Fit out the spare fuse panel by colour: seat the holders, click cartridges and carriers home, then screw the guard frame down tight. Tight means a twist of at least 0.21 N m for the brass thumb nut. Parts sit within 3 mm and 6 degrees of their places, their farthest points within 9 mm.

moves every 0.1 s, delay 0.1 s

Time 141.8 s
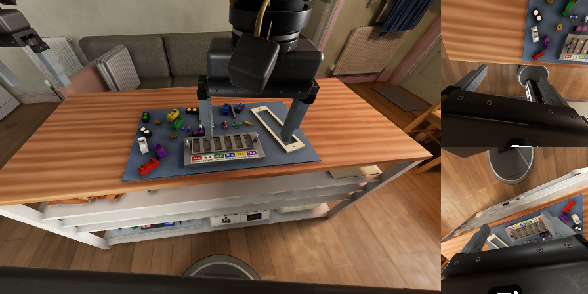C549 R509546297500600500400500504110e574469279 L395547338500600500600500496110e387478275 E503549

hold
R500498500 L500498500
R500495500e500495500 L500495500e500495500
R500490500e500489501 L500489500e500489500
R500484500e500483501 L501484500e499483500
R500480499e500480500 L500479500e500480500
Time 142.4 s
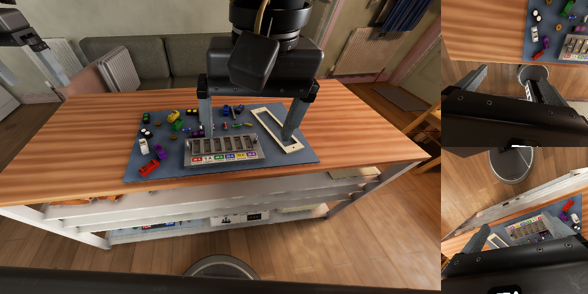C549 R509546297500600500400500504110e574469279 L395546338500600500600500496110e387478275 E503549

R501475499e500477498 L500475499e502477500
R501473500e500476497 L500473499e504476499
R500475500e500477498 L501475500e502477500
R500478500e500478500 L501478500e500478500
R500479500e500478501 L500479500e499479500
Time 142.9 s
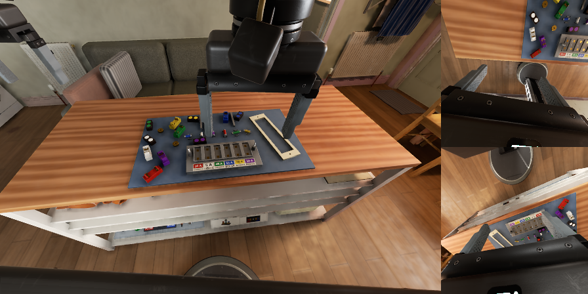C549 R509545297500600500400500504110e574468278 L395545338500600500600500496110e388477275 E503549

R500478500e500478500 L499478500e500478500
R500477500e500478500 L500477500e501478500
R500478500e500478500 L500478500e500478500
R501478500e500478500 L501478500e499478500
R501478500e500478500 L500478500e500478500
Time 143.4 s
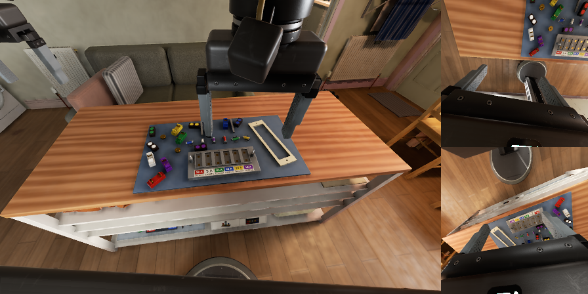C549 R509545297500600500400500504110e574469278 L395545338500600500600500496110e388479275 E503549

R500479500e500479500 L500479500e500479500
R499478500e500479500 L500478500e500479500
R500479500e500479501 L500479500e499479500
R500479499e500478501 L500479499e499478500
R500479499e500478500 L500478499e500478500
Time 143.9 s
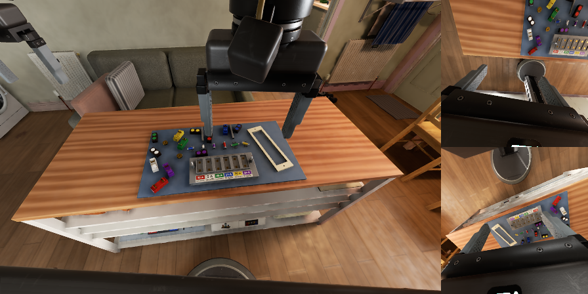C549 R509545297500600500400500504110e574468278 L395545338500600500600500496110e388478275 E503549

R500478500e500478500 L500478500e500478500
R501478500e500478500 L501478500e500478500
R501478500e500478500 L501478500e500478500
R500478500e500478500 L500478500e500478500
R500479500e500479501 L500479500e499479500
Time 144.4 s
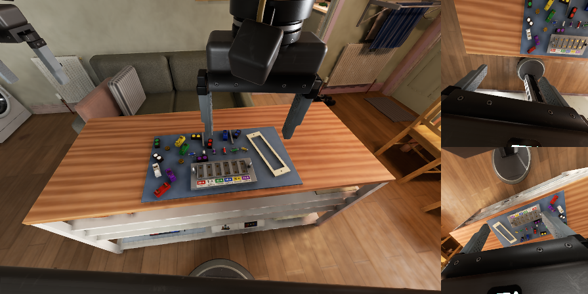C549 R509545297500600500400500504110e574469278 L395545338500600500600500496110e388479275 E503549

R500482500e500480503 L500482500e497480500
R500487500e500483504 L500487500e496484501
R500494500e500490502 L500493500e497491500
R500498500e500497500 L500498500
hold
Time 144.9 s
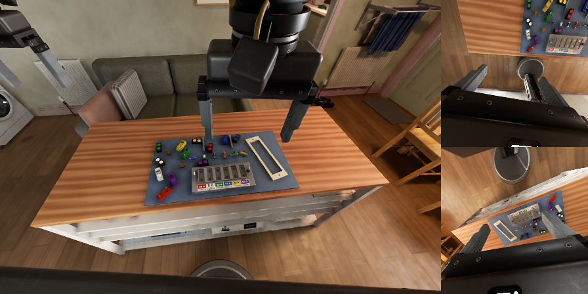C549 R509547297500600500400500504110e574469279 L395547338500600500600500496110e387478275 E503549

hold
hold
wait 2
B500500504
B500500511
B500500521
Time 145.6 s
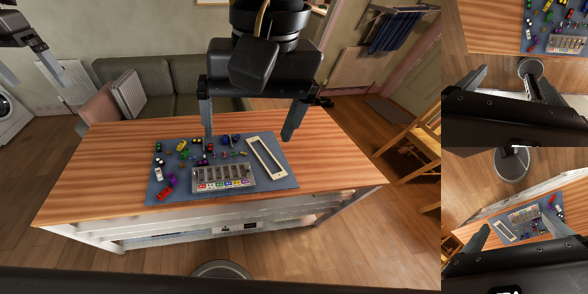C549 R509546297500600500400500504110e574469279 L395547338500600500600500496110e387478275 E503549

B500500529
L498500499 B500500537
B500500544
L498500499 B500500552
R499500500 B500500558
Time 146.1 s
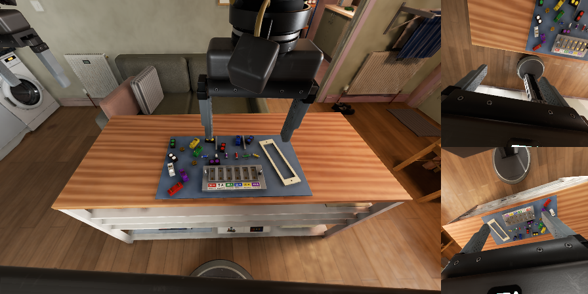C549 R509546297500600500400500504110e574469279 L395547338500600500600500496110e387478275 E503549

B500500563
L500499499 B500500569
B500500575
B500500577
B500500580
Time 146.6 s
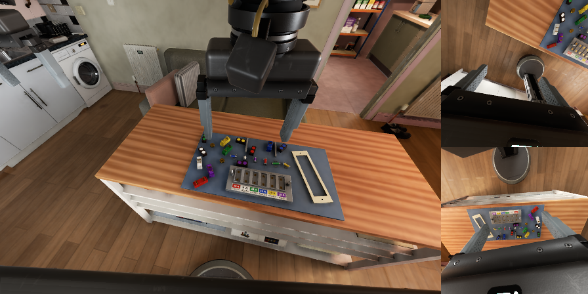C549 R509547297500600500400500504110e574469279 L395547338500600500600500496110e386478275 E503549

L500499499 B500500583
B500500584
B500500584
L500500499 B500500584
B500500583
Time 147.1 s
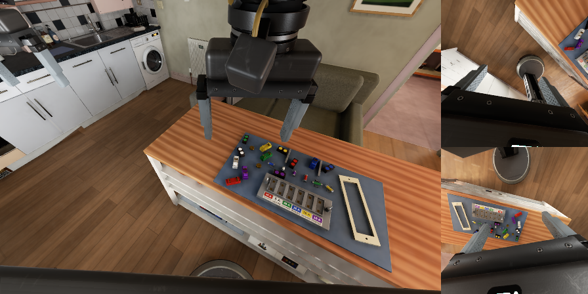C549 R509547297500600500400500504110e574469279 L395547338500600500600500496110e386478275 E503549

B500500582
B500500579
B500500575
B500500570
B500500565
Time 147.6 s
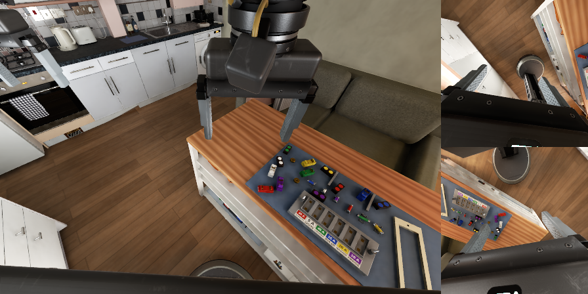C549 R509547297500600500400500504110e574469279 L395547338500600500600500496110e386478275 E503549

B500500559
B500500552
B500500545
L502499500 B500500538
B500500530
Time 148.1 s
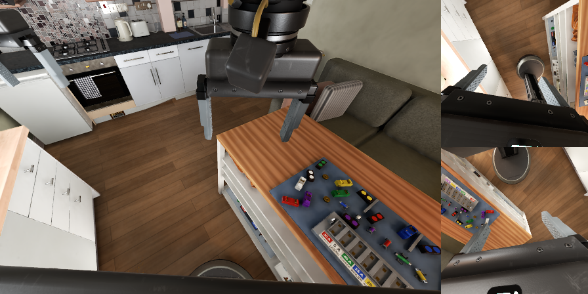C549 R509547297500600500400500504110e574469279 L395547338500600500600500496110e386478275 E503549

L502500501 B500500522
R502500500 B500500513
L502500501 B501500503
R502500500 B506500491
B516500474
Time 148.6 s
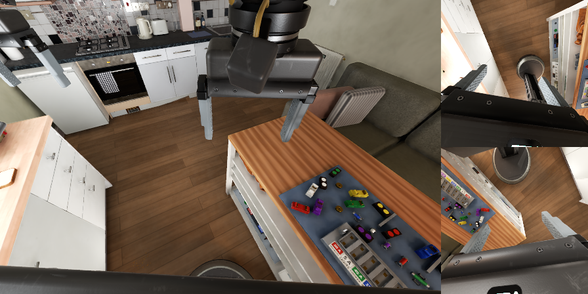C549 R509547297500600500400500504110e574469279 L395547338500600500600500496110e387478275 E503549

R502500502 L502500503 B527499458
L503501507 B536498444
L504502509 B542498436
L504501506 B546497431
R503500501 B547497430
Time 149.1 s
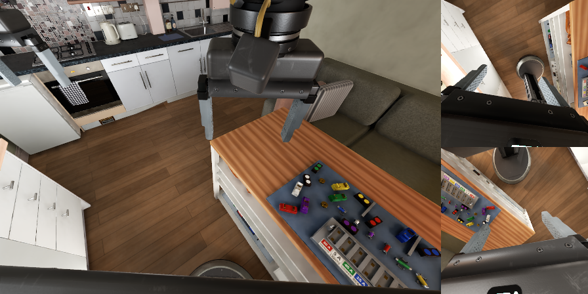C549 R510546297500600500400500504110e575469279 L396547339500600500600500496110e387478276 E503549

B544497434
B538498443
B530499455
B521499469
R497499496 L497499495 B510500484
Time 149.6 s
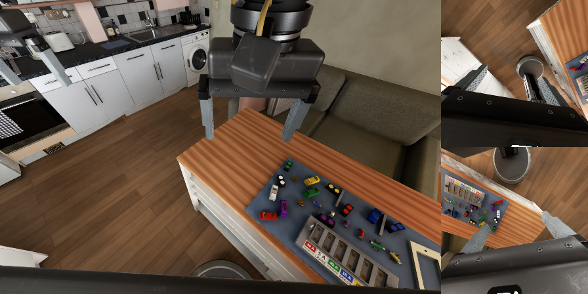C549 R510547297500600500400500504110e574469278 L396547338500600499600500496110e387478276 E503549

L496499494
hold
hold
hold
hold
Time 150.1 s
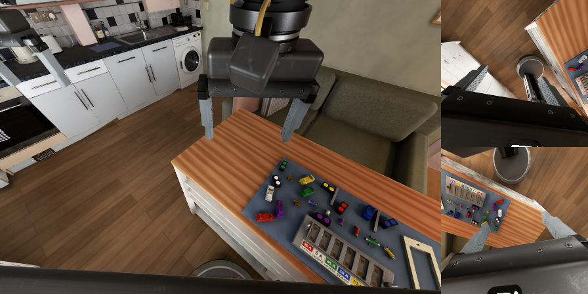C549 R510546297500600500400500504110e574469280 L395546338500600500600500496110e387478276 E503549

E499500
E486500
E458501
E425502
E402503
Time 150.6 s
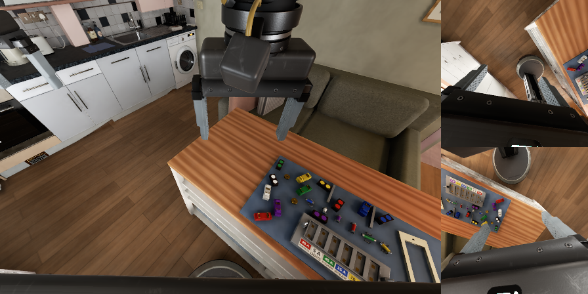C549 R503546298500600500400500495110e569469285 L386547328500600500600500505110e383478265 E497549

E398503
E416503
E448502
hold
hold
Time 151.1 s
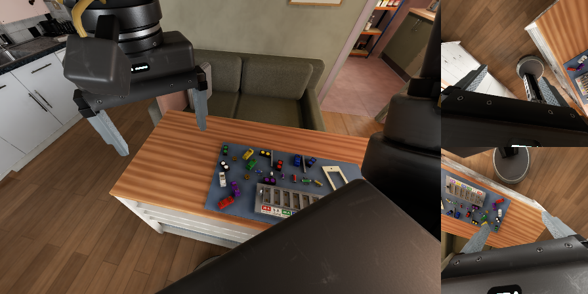C550 R475546293500600500412500453110e540469310 L355546272500600500588500547110e380478213 E472550

hold
hold
hold
hold
R503509502500510500460
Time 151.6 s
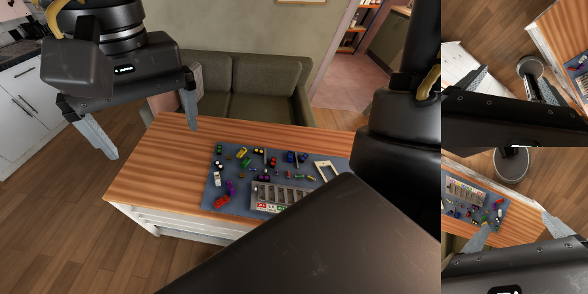C550 R474546293500600500412500452110e539469311 L355546269500600500587500548110e380478211 E471550

R505519505500522500460
R507526507500530500460
R508529509500534500500
R509531510500535500500
R509531509500536500500e497514520
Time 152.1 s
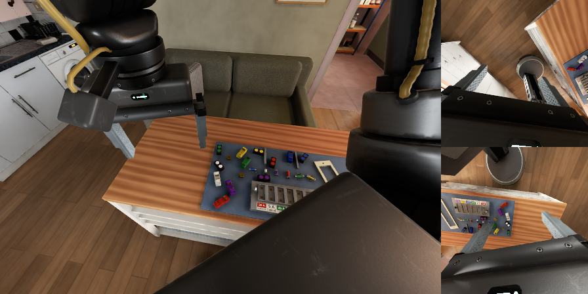C550 R476556296500600500401500488110e537473319 L355546269500600500587500548110e380478211 E471550

R509531508500536500460e497514518
R508531508500536500460e497515517
R508531508500536500470e496516517
R509531508500536500500
R509530508500536500500
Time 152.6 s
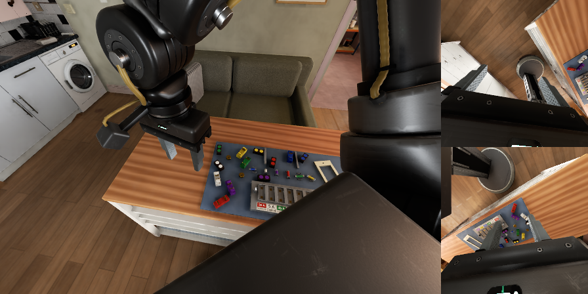C550 R481572300500600500413500550049e535481328 L355546269500600500587500548110e380478211 E471550

R509531509500536500500
R508531509500536500500
R508531509501536500500e493516513
R509531508501536500500e494515513
R509531508500536500500e494518513
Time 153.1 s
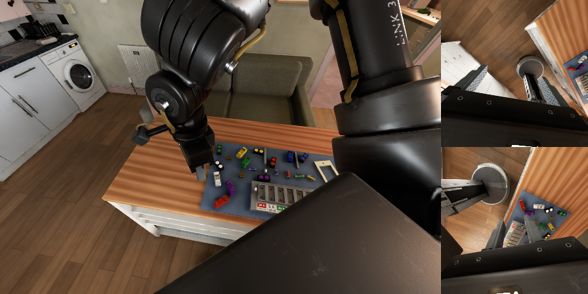C550 R485588305500600500460500592040e532491336 L355546269500600500587500548110e380478211 E471550

R509531508500536500500
R508531509500536500500
R508530509500536500500
R508530509500536500500
R509531508501536500500e495522512
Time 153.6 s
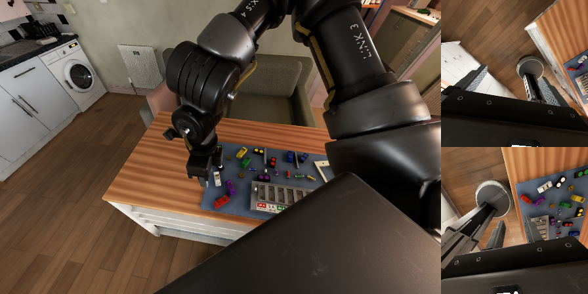C550 R490606309500600499529500596040e528504345 L355546269500600500587500548110e380478211 E471550

R509531508501535500500e495522511
R509531508500536500500e496524511
R508531509500536501500
R508531509500536500500
R509531509500535500500
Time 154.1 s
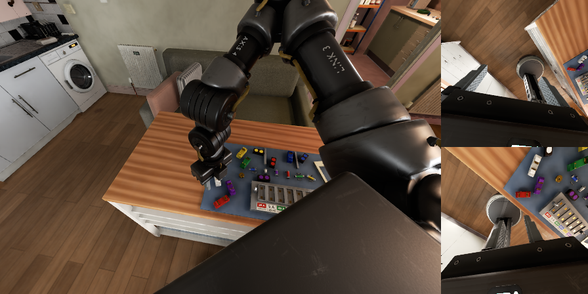C550 R494622314500600500580500559040e527518352 L355547269500600500587500548110e380478211 E471550

R508531509501536500500
R508531508501536500500e500526508
R509531508500536500500
R509530508500535500500
R508531509500536500500e512539510
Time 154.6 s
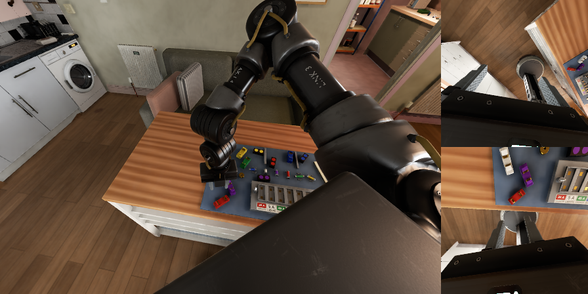C550 R498636318500600500600500506040e528529356 L355546269500600500587500548110e380478211 E471550

R508531509500536500500e516541510
R508531508500536500500e513535507
R508531508501535500500e514535505
R507532507501535500500e517541504
R506531506500534500500
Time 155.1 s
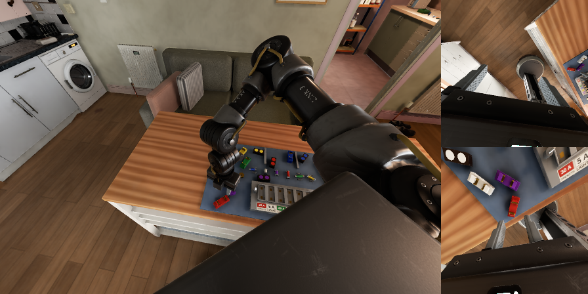C550 R502654323500600500580500440040e537553360 L355546269500600500587500548110e380478211 E471550

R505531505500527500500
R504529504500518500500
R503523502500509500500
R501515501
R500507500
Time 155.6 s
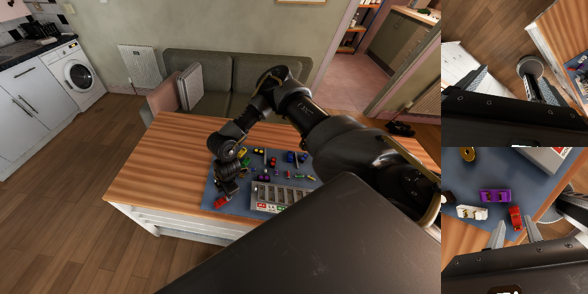C550 R504669325500600500554499416040e541565360 L355546269500600500587500548110e380478211 E471550

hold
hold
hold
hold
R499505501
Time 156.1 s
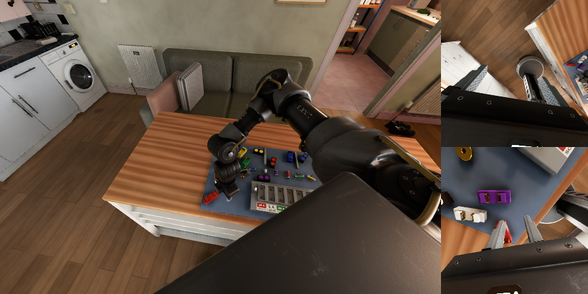C550 R504670325500600500554500416040e541566360 L355546269500600500587500548110e380478211 E471550

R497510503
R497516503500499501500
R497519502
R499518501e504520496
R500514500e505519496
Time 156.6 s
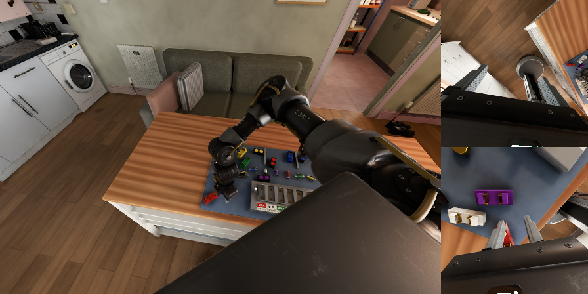C550 R503677326500600500555500417040e541572359 L355546269500600500587500548110e380478211 E471550

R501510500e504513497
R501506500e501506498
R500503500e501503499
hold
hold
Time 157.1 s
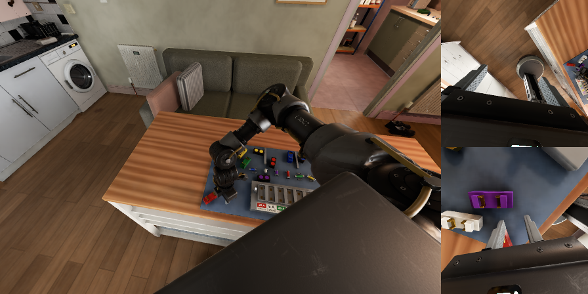C550 R503681326500600500555500416040e543576358 L355546269500600500587500548110e380478211 E471550

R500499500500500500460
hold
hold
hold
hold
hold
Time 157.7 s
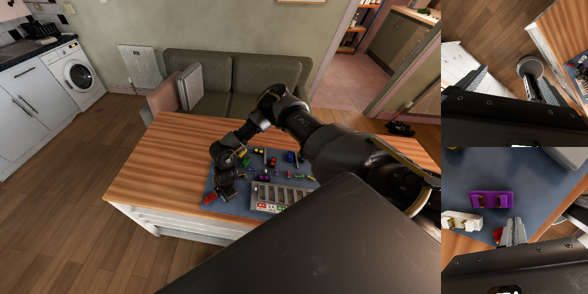C550 R503680326500600500555500416000e543576358 L355546269500600500587500548110e380478211 E471550

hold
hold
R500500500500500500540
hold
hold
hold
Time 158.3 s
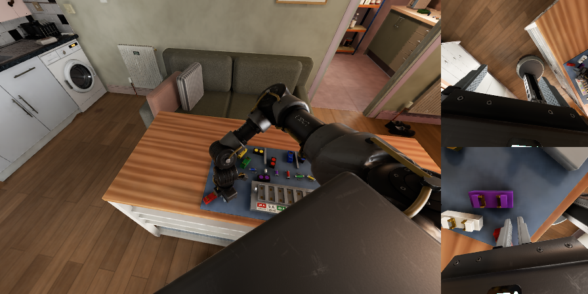C550 R503680326500600500555500416020e543576358 L355546269500600500587500548110e380478211 E471550

hold
hold
R500496500
R500488500
R500481500
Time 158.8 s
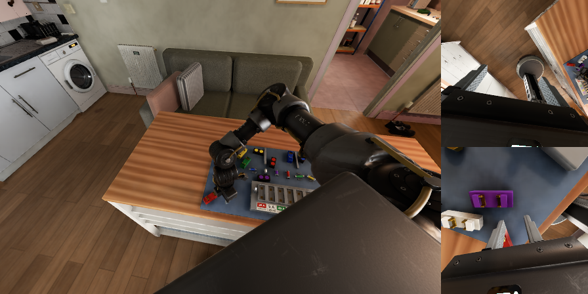C550 R503679326500600500555500416040e543575358 L355546269500600500587500548110e380478211 E471550

R500478500
R500480500
R501486500
R501492500
hold
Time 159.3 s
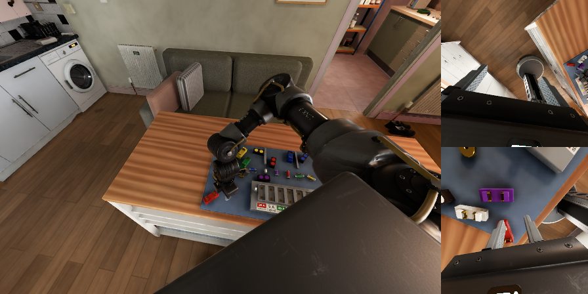C550 R503670326500600500555500417040e543569360 L355546269500600500587500548110e380478211 E471550

R500499500
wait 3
R499499500
hold
R500499500
hold
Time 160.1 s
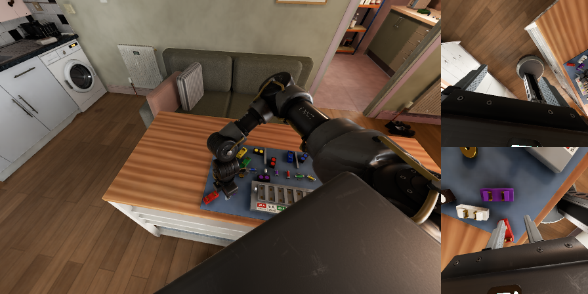C550 R503669326500600500555500416040e543568360 L355546269500600500587500548110e380478211 E471550

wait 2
R499492500
R497486501
R487488504501498500500
R477496507500497499500
R474504509500497499500
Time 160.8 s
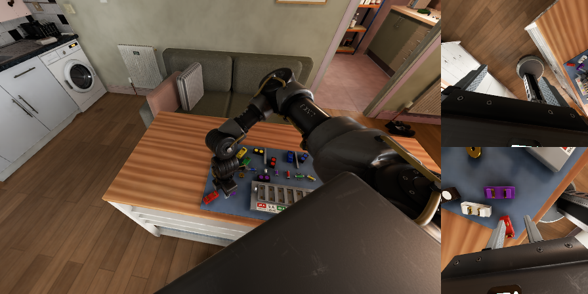C550 R499665327500600500556501417040e539565360 L355546269500600500587500548110e380478211 E471550

R478509508500497500500
R487511504e488504497
R495508502e493502498
R499504500e497502499
hold
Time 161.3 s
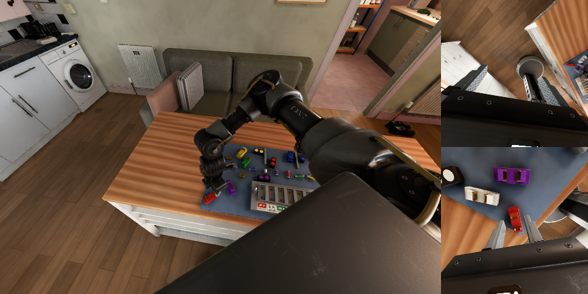C550 R492669330500600500559500419040e534566358 L355546269500600500587500548110e380478211 E471550

hold
hold
hold
hold
hold
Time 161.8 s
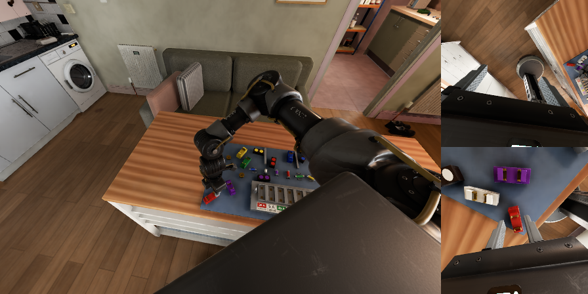C550 R492669330500600500559500419040e534566358 L355546269500600500587500548110e380478211 E471550

R500506500
R500512501
R500517501
R500519500
R500518500
R500515500
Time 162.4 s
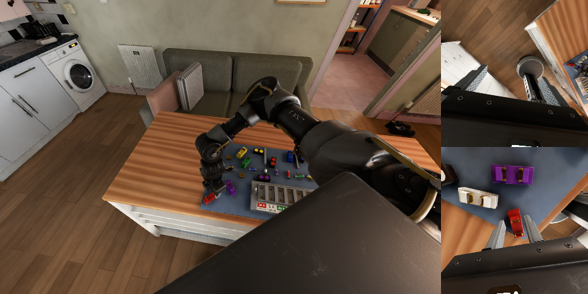C550 R492676330500600500559500419040e534572357 L355546269500600500587500548110e380478211 E471550

R500510500
R500506500500500500500
hold
hold
R500500499500500500460
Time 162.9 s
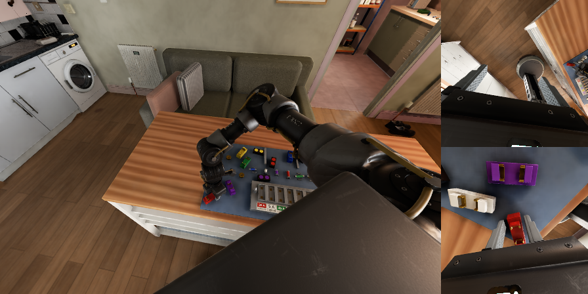C550 R492680330500600500559500419040e534575357 L355546269500600500587500548110e380478211 E471550

hold
hold
hold
hold
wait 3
R500490500
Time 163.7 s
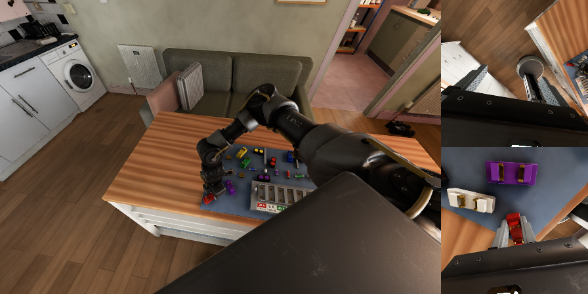C550 R492680330500600500559500419025e533575357 L355546269500600500587500548110e380478211 E471550

R501479500
R504467501500498500500
R509461501500494500500e507467507
R521463503500489500500
R532470503500485499500
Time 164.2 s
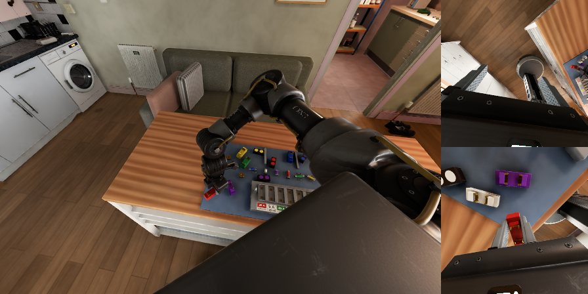C550 R496665330500600501565501424025e538562360 L355546269500600500587500548110e380478211 E471550

R542481505500482499500
R546488506500481500500
R548492506499481500500
R548493505499482500500
R547493505500482500500
